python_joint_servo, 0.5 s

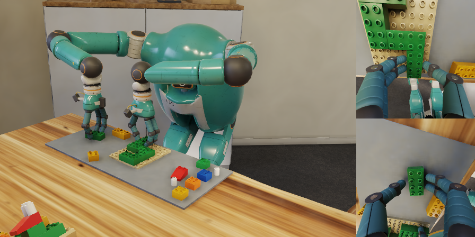R joints 113 66 -80 111 92 -83 -117, 493 -154 32, 0 -1 -100, -99 -12 0, 41, tips 0 -29 145, 12 29 146, -12 29 146. L joints 119 48 -81 106 -88 83 -16, 468 34 35, 0 0 -100, -18 -98 0, 32, tips 0 23 145, 12 -26 146, -12 -26 146. Torso joints 326. Base. Camera 1432 666 552, -83 -43 -36, -47 88 3
right.servo_j([1.977, 1.153, -1.396, 1.933, 1.609, -1.440, -2.040])
right.gripper.move(0.041)
right.move_thumb(0.000, -0.029, 0.145)
right.move_index(0.012, 0.029, 0.146)
right.move_middle(-0.012, 0.029, 0.146)
left.servo_j([2.069, 0.836, -1.417, 1.855, -1.531, 1.457, -0.280])
left.gripper.move(0.032)
left.move_thumb(0.000, 0.023, 0.145)
left.move_index(0.012, -0.026, 0.146)
left.move_middle(-0.012, -0.026, 0.146)
torso.move(0.326)
base.move(0.000, 0.000, 0.000)

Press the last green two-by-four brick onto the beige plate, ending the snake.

right.gripper.move(0.014)
right.move_thumb(0.000, -0.019, 0.145)
right.move_index(0.012, 0.020, 0.146)
right.move_middle(-0.012, 0.020, 0.146)
left.gripper.move(0.035)
left.move_thumb(0.000, 0.025, 0.145)
left.move_middle(-0.012, -0.028, 0.146)
